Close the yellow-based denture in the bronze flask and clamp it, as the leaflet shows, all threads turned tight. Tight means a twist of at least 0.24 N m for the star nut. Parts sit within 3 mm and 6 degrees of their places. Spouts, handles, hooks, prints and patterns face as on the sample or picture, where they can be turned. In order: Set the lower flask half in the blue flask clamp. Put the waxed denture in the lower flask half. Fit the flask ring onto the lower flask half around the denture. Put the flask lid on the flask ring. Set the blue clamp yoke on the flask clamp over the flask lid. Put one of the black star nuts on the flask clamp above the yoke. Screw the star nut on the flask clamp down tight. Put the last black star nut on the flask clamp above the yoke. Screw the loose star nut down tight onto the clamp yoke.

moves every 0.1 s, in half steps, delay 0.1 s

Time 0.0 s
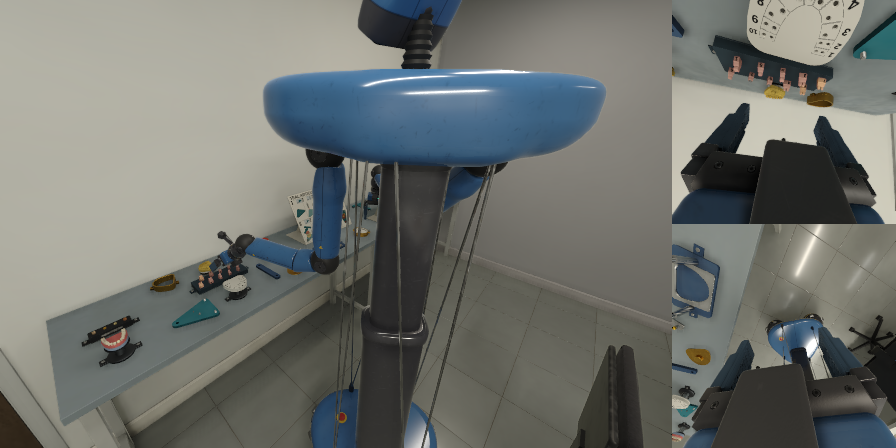C524 R557634562500600500599500489094e584600491 L385661499437565543442497418094e498623447

hold
R513504489506504502500 L507494507496506502500
R530510475513508502500 L517484517489514505500
R548518460520514502500 L527474524485520507500
R559520448524516505500 L531468529481526509500
R564522440522516503500 L534468532480528511500
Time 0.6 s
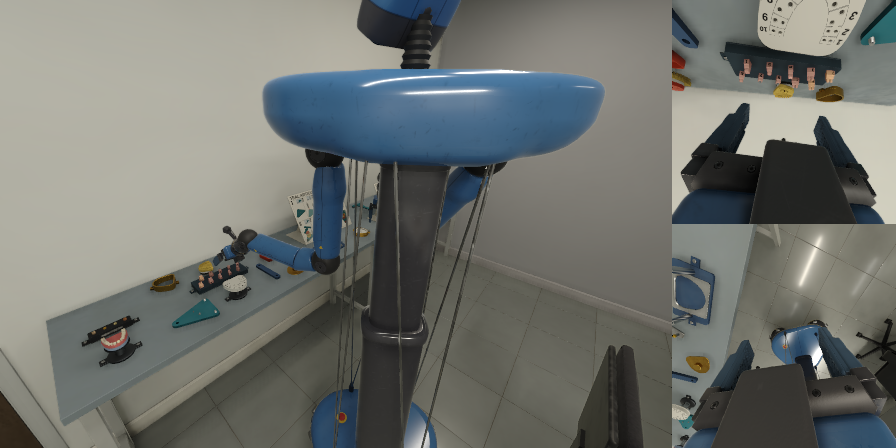C524 R564637556499599512598504481094e589608482 L389657503439566544433488426094e499623447

R565522436518518503500 L533468533481528509500
R565524433514516500500 L532468535480528508500
R566524431512516501500 L532468535480528508500
R564524427509516501500 L530470534480530511500
R565524426509516501500 L530470534480530511500
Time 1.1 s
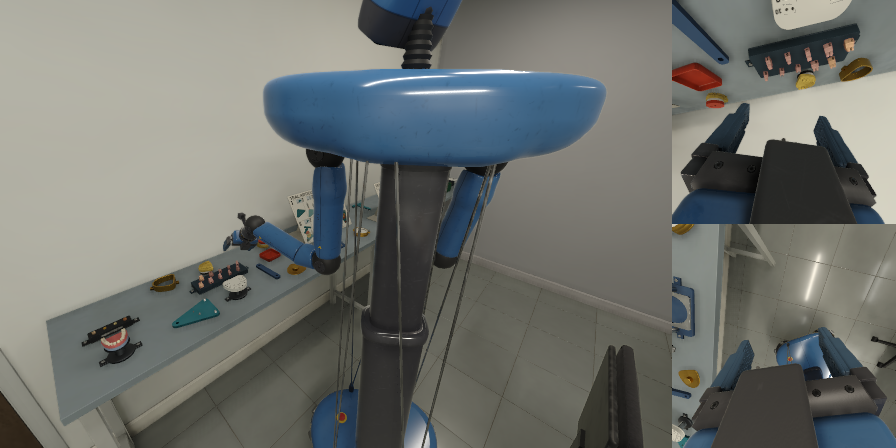C524 R582643538499596527594510467094e600620455 L398648513446570547419469451094e499623447

R566522427509516501500 L533468533481528509500
R566522427509514501500 L534468532480528508500
R565524426510514500500 L533470533480528508500
R565524426510516500500 L532468535481528509500
R564522427509516501500 L531470532481528509500
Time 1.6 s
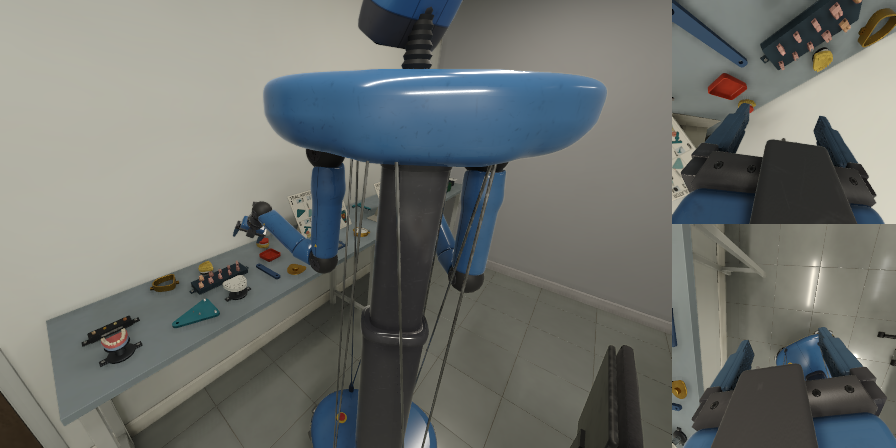C524 R601650517502593536588515455094e607622424 L407639522452574547413455482094e496623449

R561520431509514501500 L532474528481528509500
R552518444507512500500 L534476524483530510500
R537514458506510499500 L537480521483530510500
R523508475 L538488515486530510500
L539494511489532509500
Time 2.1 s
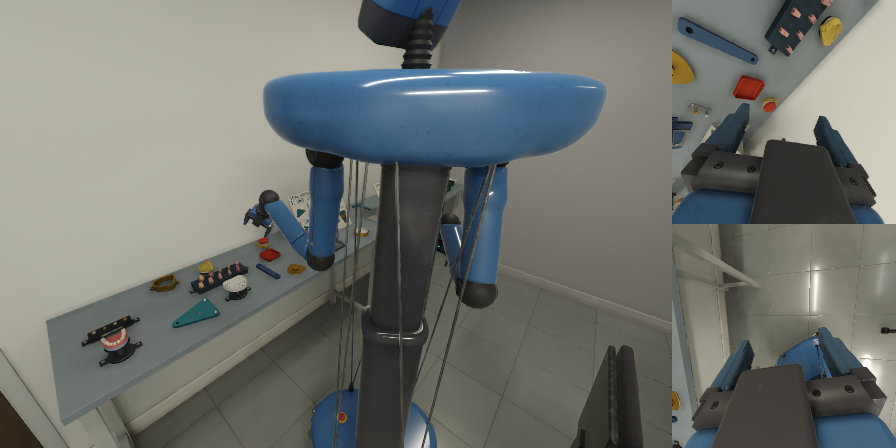C524 R614654502506591541583519447094e602616400 L416633528457577547416447511094e494622452

R503500500500500500500 L541496507489532509500
L541496505487532511500
R500500500 L541496505487532511500
L540496502490532510500
L540496502490532510500
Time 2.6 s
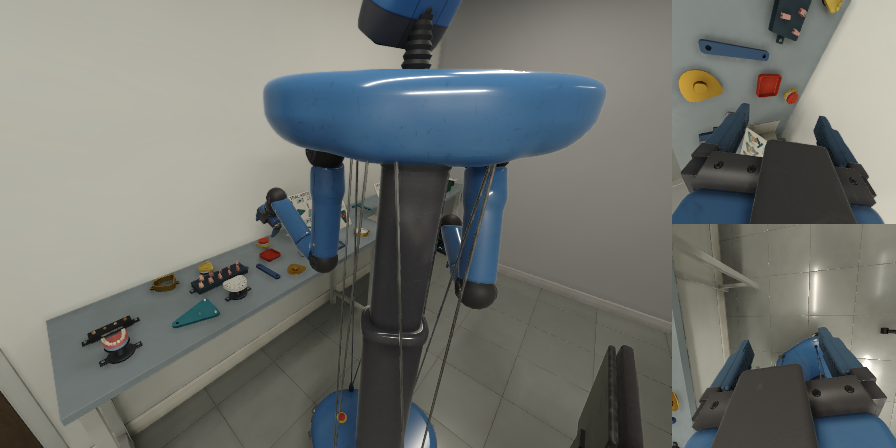C524 R615654501506591542582519447094e601615398 L428632530464579550432442544094e496623449

L542498503489532509500
L529498504493524507500
L513500502
L503500500498502499500
hold
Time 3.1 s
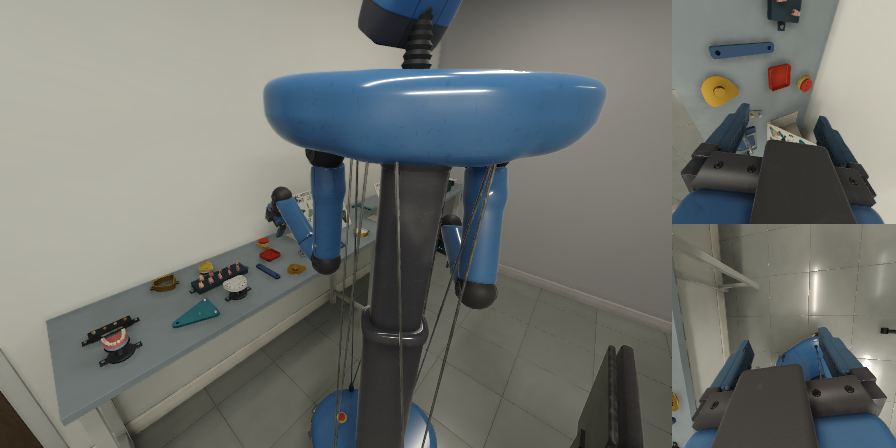C524 R615654501506591542582519447094e601615399 L436631531470580551446441560094e499623447

L497500500500500500500
hold
hold
L512498501498508503500
L529498501493522507500
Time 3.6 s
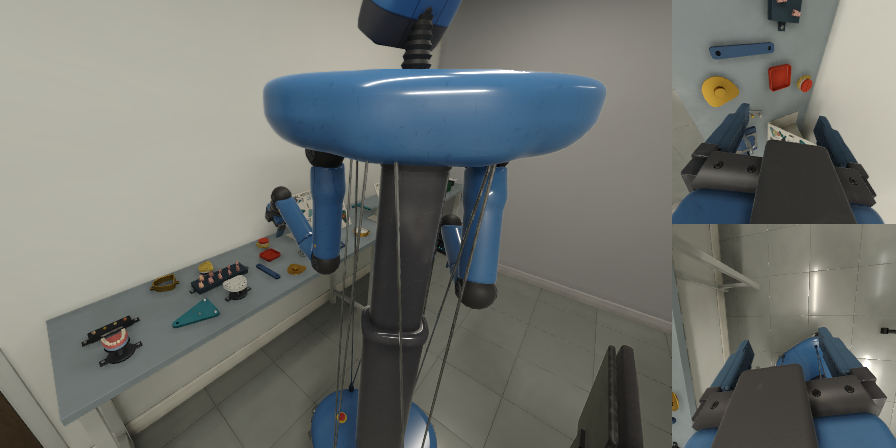C524 R615654501506591542582519447094e601615399 L436631531470581551447441561094e498623447

L540498502489530509500
L542496503490532510500
L542496503490534510500
L542498503489534509500
L540498502489532509500
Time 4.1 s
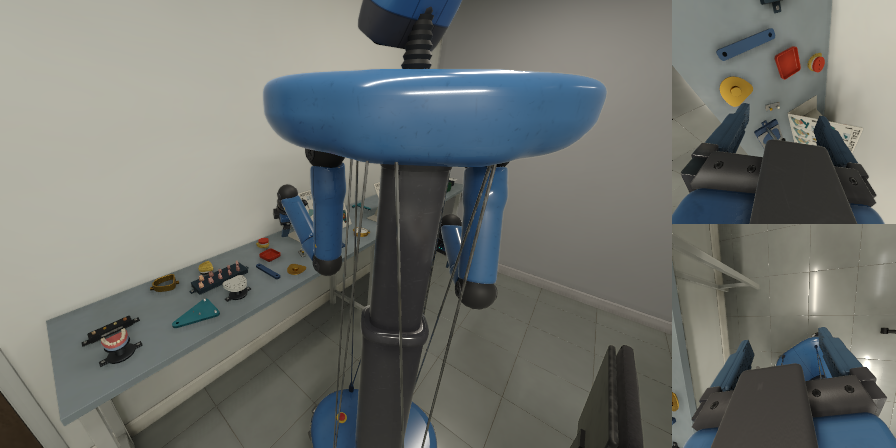C524 R615654501506591542582519447094e601615399 L447631531477583551473444578094e500623445

L540498502487532511500
L540498502487532511500
L540496502490532510500
L542498500490532510500
L543500498489534509500
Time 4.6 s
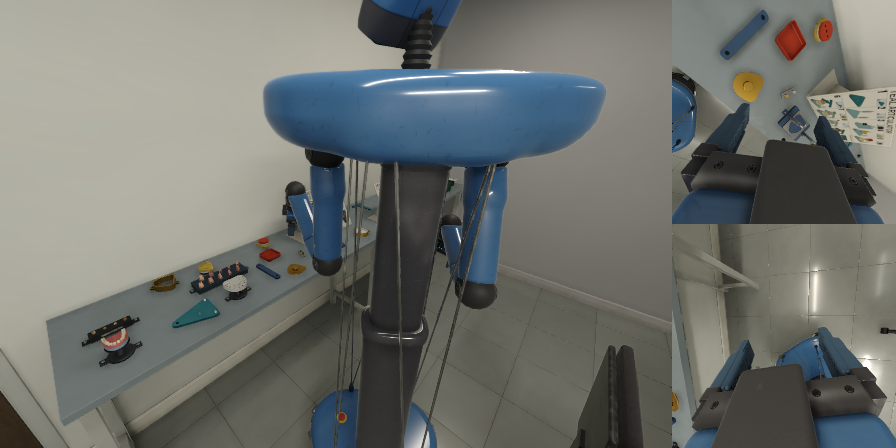C524 R615654501506591542582519447094e601615399 L457630532483586548501451587094e500623445

L544504497490534510500
L547510492493532510500
L552520485494532508500
L555528478494534508500
L557532474496534509500
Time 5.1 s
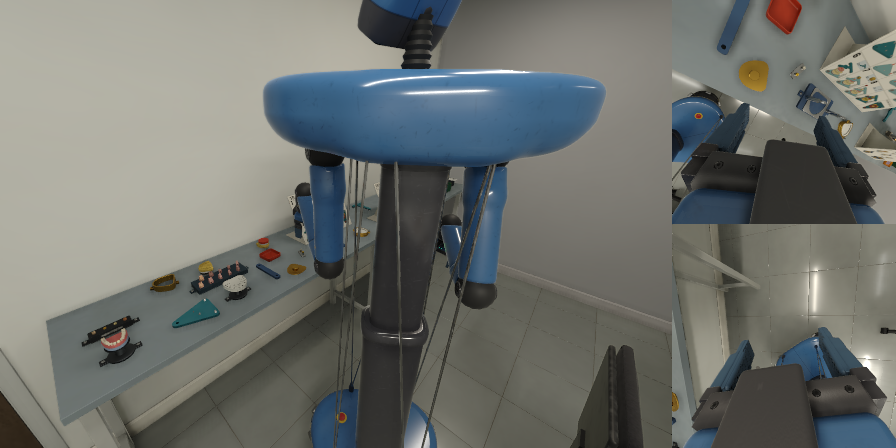C524 R615654501506591542582519447094e601615399 L471633530490589545536461585094e501622440

L560536471497534508500
L561538470497536508500
L561540472499536509500
L561540472499534509500
L561538470497534508500
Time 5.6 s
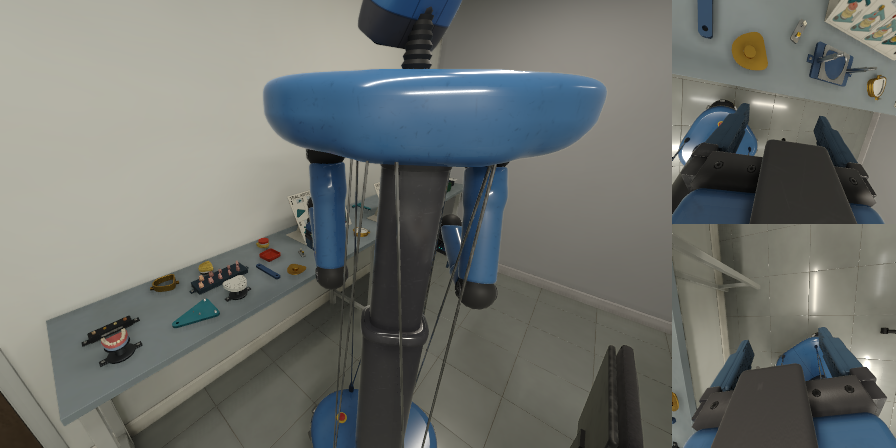C524 R615654501506591542582519447094e601615399 L488644522497589545565468568094e503619423

L558536470497534508500
L557536472497532508500
L548532478498526506500
L534522483499520504500
L520512489499512502500
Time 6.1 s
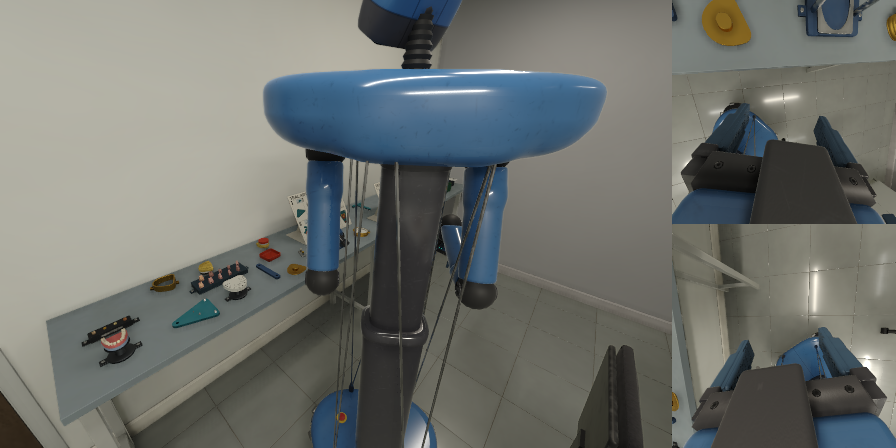C524 R615654501506591542582519447094e601615399 L503653514503590543584475548094e497615412

hold
L502500501500502500500
hold
hold
L500500500 B499499500
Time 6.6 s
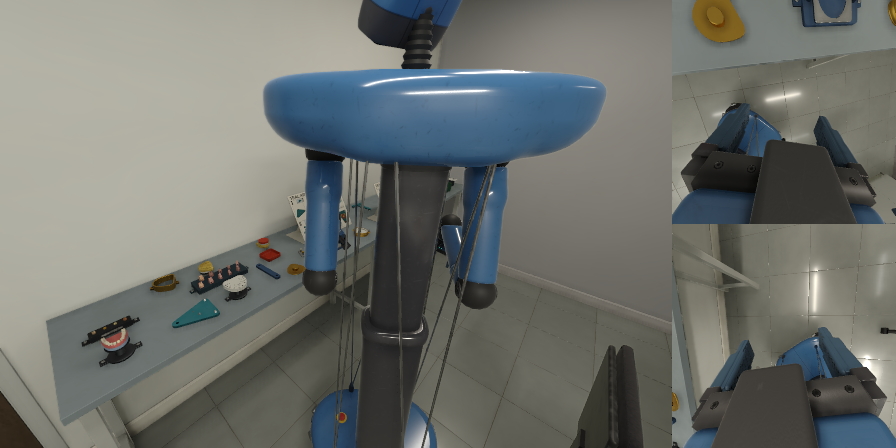C524 R615654501506591542582519447094e601615399 L504654514504591542586476544094e495615410

B499498501
B499497501
B500497502
B504496508
B510492518
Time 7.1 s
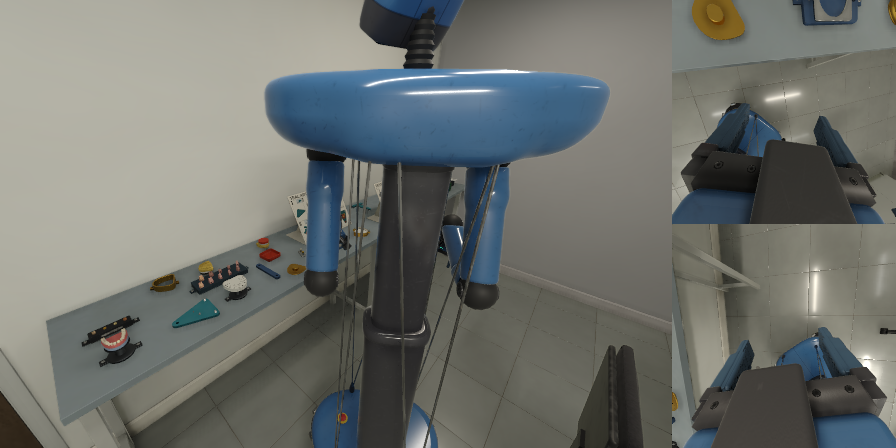C524 R616654501506591542583519447094e602615398 L505654513504590542586476545094e496615410

B516487528
B521483536
B527479545
B532475553
B535472560
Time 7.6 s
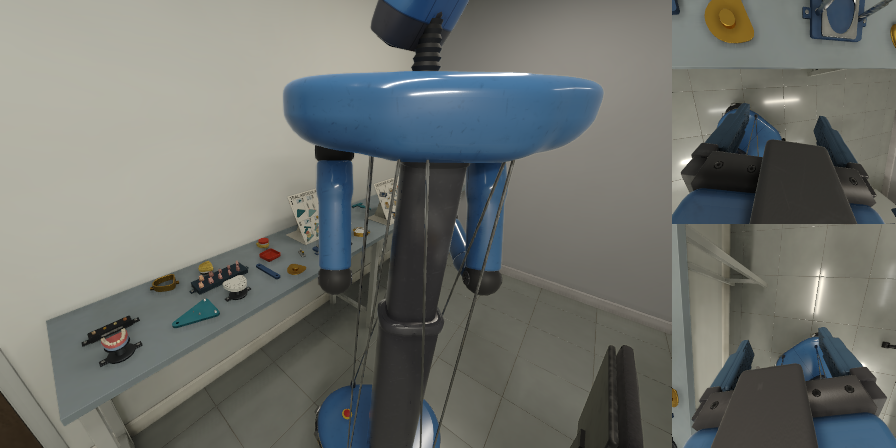C524 R614654519500591542589519459094e612615413 L502654516498590543579475556094e506615412

B538471566
B541469571
B544467574
B545466576
B546466578
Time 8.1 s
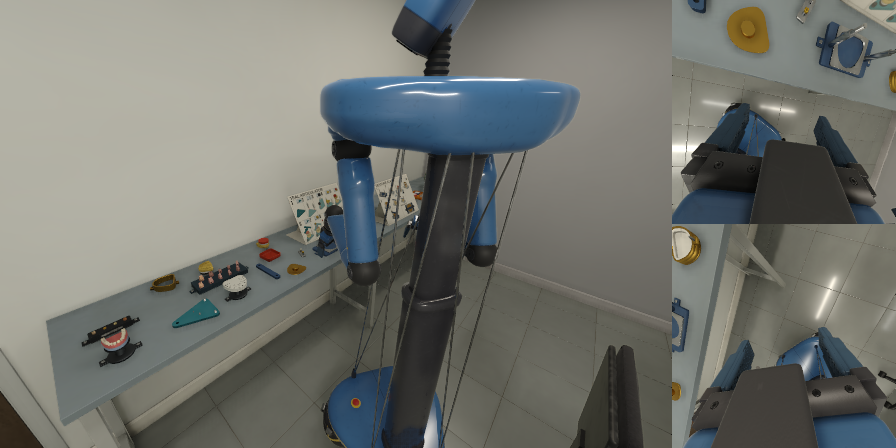C524 R605654550490591541596519481094e630615450 L498654521488590541564475573094e528615422

B546466578
B546467576
B544468573
B541469570
B537471565
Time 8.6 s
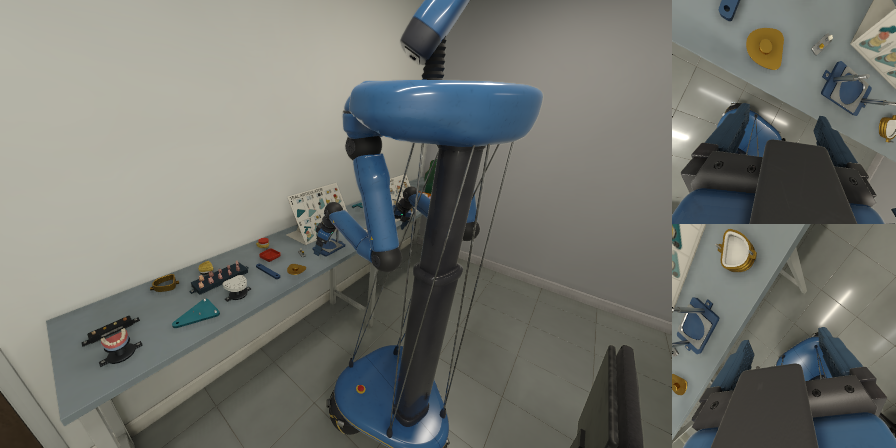C524 R582655588478591536597519512094e637615496 L490654527476591535538476589094e547615440

B534473559
B530476552
B525480544
B520484535
B515488526
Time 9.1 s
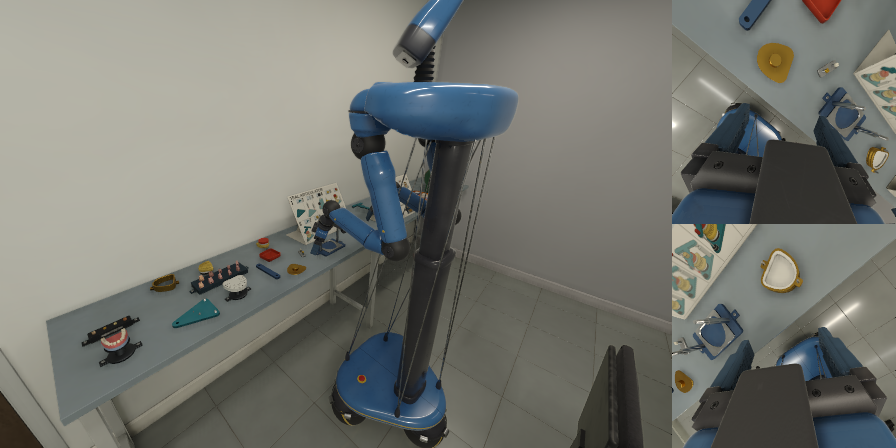C524 R562655608471591530593519531094e634615530 L484654529469591529519476595094e559615456

B509492517
B504497507
hold
hold
hold
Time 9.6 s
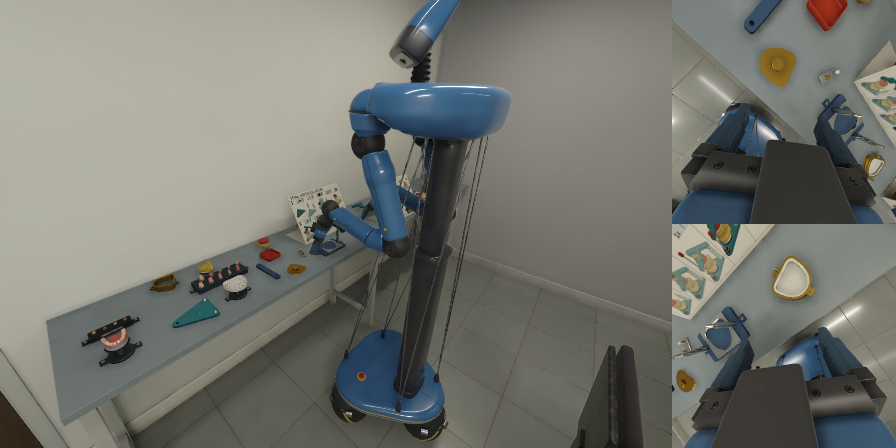C524 R557654610470591529592519535094e632615539 L482654528468591528515476596094e560615460

hold
hold
E499500
E486499
E460498
